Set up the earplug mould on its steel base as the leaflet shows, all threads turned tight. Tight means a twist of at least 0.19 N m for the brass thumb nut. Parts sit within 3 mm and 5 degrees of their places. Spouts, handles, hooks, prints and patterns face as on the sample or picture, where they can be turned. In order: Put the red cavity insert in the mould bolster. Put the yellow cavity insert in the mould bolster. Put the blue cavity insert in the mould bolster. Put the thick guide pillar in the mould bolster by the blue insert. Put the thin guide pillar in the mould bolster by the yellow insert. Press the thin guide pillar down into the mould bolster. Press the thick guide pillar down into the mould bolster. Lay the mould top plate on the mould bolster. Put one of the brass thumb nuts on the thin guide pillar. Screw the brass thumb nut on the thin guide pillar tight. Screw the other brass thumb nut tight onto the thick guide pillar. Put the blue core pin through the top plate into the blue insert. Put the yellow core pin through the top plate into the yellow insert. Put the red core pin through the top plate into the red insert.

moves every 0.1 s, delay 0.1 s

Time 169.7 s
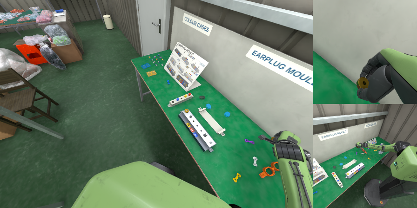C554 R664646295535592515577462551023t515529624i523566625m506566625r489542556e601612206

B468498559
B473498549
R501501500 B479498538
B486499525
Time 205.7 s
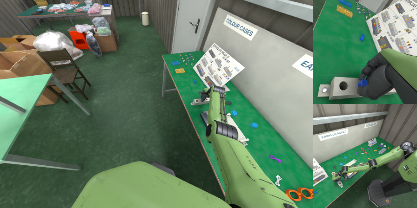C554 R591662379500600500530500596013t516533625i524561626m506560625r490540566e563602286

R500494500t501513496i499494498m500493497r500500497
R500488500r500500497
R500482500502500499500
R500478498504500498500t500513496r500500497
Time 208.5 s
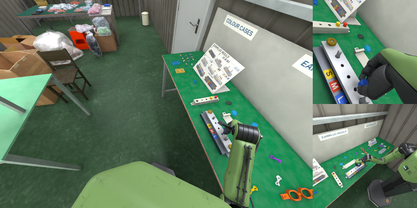C554 R602648307500600500572500569010t516535624i524560625m506559625r490543556e569632226

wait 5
R499501501
R500502501
R500503500t500513496m500492496
R500504500
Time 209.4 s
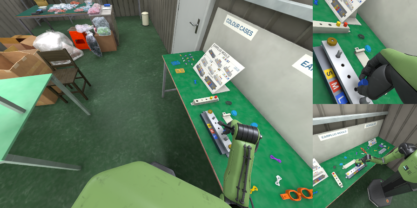C554 R602648307500600500572500569010t516535624i524560625m506559625r490543556e569632226

R500505500500499500500
R499506500
R499506500
R500505500
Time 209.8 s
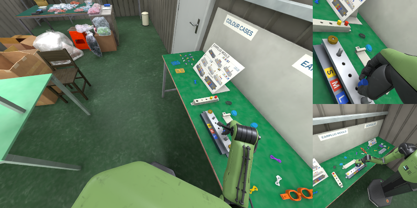C554 R601651307500600500571500570010t516534624i523560625m506559625r490543556e568633224

R500505500
R500505500500499500500
R500505500
R500505500
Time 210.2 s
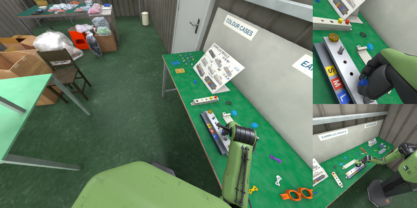C554 R601653307500600500571500570010t516534624i523560625m506559625r490543556e568633224

R500506500
R500506500501499500500
R500504501
R500503501
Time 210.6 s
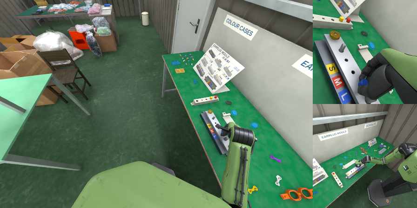C554 R602655307500600500570500571010t516534624i523560625m506559625r490543556e567633223

hold
hold
Rt500510497i500497499m500494498
Rt500503499i500499500m500498499
R500500500t500499500i500501500m500501500
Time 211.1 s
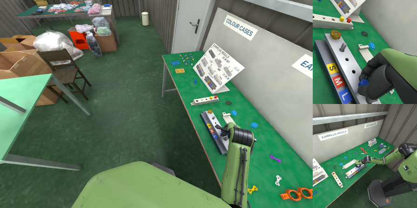C554 R602656307500600501570500571010t515534624i524559625m506559625r490543556e567633223

R500498500t500498500i500502500m500502500
R500494500t500497500i500504500m500503500
R500489501500501500500t500496500i500504500m500504500
R501484503502499498500t500496500i500504500m500504500r500498504
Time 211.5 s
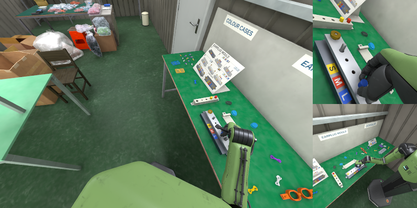C554 R601655307500600501570500571015t515531624i524562625m506561625r490543556e567633223

R504482506505497495500m500503500r500499505
R508484513508494492500r500499505
R511488520510493491500r500499506
R514492525511493490500
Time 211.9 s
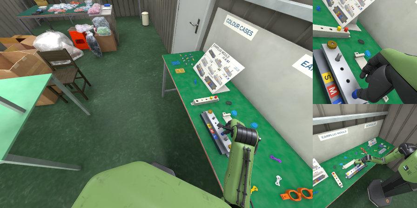C554 R604648311506600508567490574023t515528624i524566625m506565625r490542560e569633223

R516495526511493490500m500501500r500499504
R516497526511494492500
R515499525509496493500
R512500520506498496500
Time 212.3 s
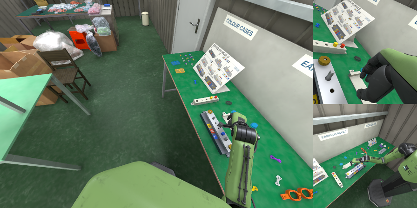C554 R610645322518595524557470577024t515527624i524566625m506566625r490540566e570632225

R508500513
R504499506
hold
hold
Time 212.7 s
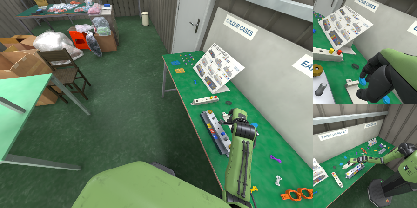C554 R614645329521593530554464576024t515527624i524566625m506566625r490540566e571631228

hold
hold
B503500505
B511500519
R499500502 B520501537
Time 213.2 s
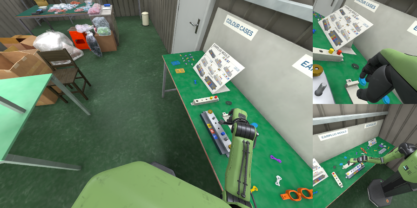C554 R614645329521593530554464576024t515527624i524566625m506566625r490540566e571631229

B526501549
B526501548
B521501537
B510500518
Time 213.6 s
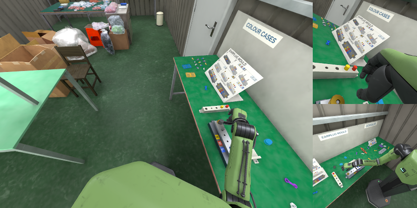C554 R614645328520593529554464576024t515527624i524566625m506566625r490540566e571631229

R499498496
hold
hold
hold
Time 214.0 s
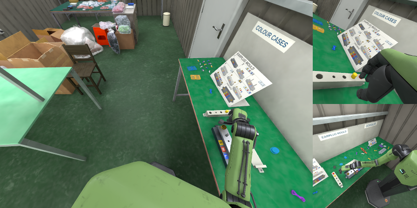C554 R614645329521593530554464576024t515527624i524566625m506566625r490540566e571631229

hold
hold
hold
R503500505t500499500i500502500m500501500
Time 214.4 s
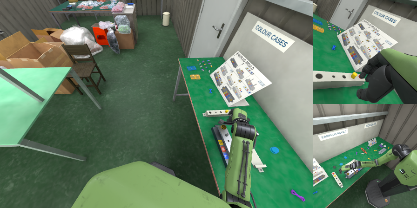C554 R614645329520593530554464576024t515527624i524566625m506566625r490540566e571631228

R507501513498501501500
R512501522494503504500
R516502528490505507500
R519503533488505509500
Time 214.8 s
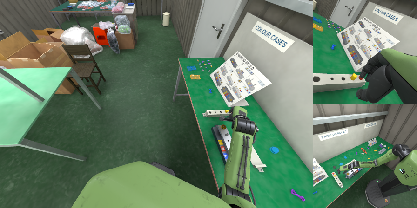C554 R617645334518595526556468576026t515527624i524567625m506567625r490540566e572630236

R520505534487505510500
R518508530487504510500
R515511524489504509500
R509513514494502506500
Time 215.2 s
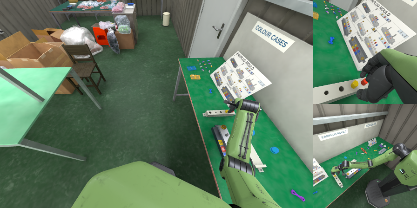C554 R625649348504600504565495576026t515527624i524568625m506567625r490540566e578615264

R504512505498501502500
R502508500
R501502500500500500500
hold
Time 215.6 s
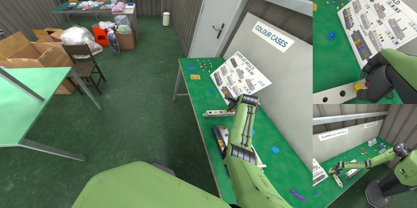C554 R626653351500600500566500575026t515527624i524568625m506567625r490540566e579613266

hold
hold
R500500499
R501500499
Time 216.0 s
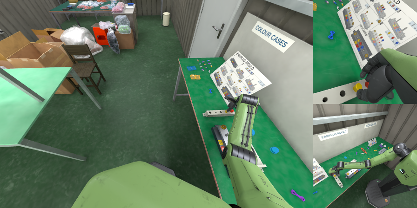C554 R627653351500600500566500575026t515527624i524568625m506567625r490540566e579613266

R501500499
hold
hold
R500502500
R501505500
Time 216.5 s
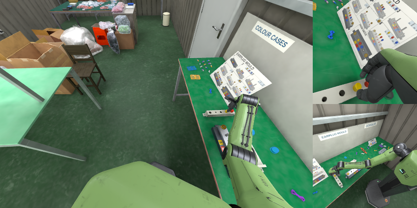C554 R627653350500600500567500575026t515527624i524568625m506567625r490540566e579613266

R502509501
R503512502
R502515502500499500500
R500515501t500505500i500497500m500497500
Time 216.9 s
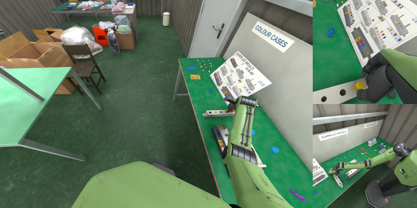C554 R628657351500600500566500575026t515527624i524568625m506567625r490540566e579613267

R500511500i500490500m500490500
R500507500t500505500m500496500
Rt500505500i500495500m500495500
Rm500497500
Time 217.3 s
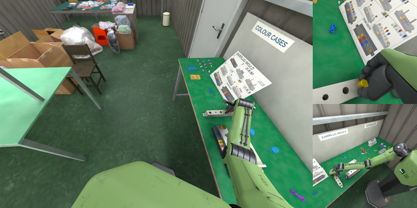C554 R628662351500600500566500575014t515531625i524559625m506561625r490540566e579613267

Rt501503499i499499500m500498500
Rt501507497i499496498m500497498r500500497
Rt501509497i499494498m500496498
R500495500i499495498m500497498r500500497
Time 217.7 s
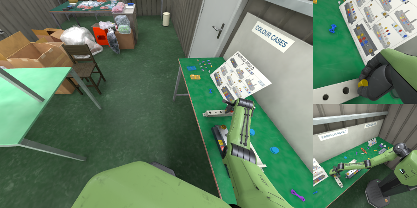C554 R628662351500600500566500575011t515533624i524559625m506559625r490540564e579613267

R500488500t501509498i499495499m500496499r500500497
R499480499502500498500
R499476498504500497500r500500497
R497474492507499494500
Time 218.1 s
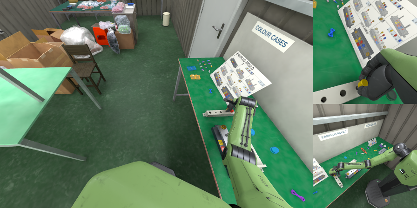C554 R628656351502600502566497575011t515533624i524559625m506559625r490540561e579614266

R494472485510497491500m500496498r500501497
R489476475512497489500
R486480468513497489500t501511497i499493498m500495498r500501498
R484486463512497490500t501513496r500501498
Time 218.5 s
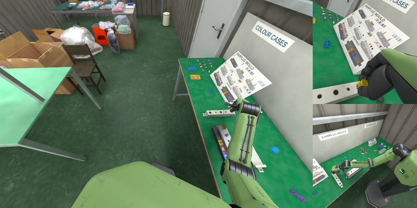C554 R625645343515597518561477576011t515533624i524559625m506559625r490541558e577622254

R483491459510497492500m499494497
R482495455505499496500r500501499
R481498453500501500500r500501499
R482499456496504504500
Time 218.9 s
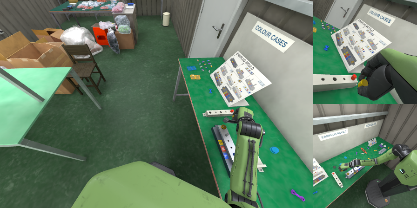C554 R618640326523593529556463574010t515533624i524558625m506559625r490542556e575630229

R484500460493506506500
R486500466491509508500
R489500471490511510500
R491501475490513510500
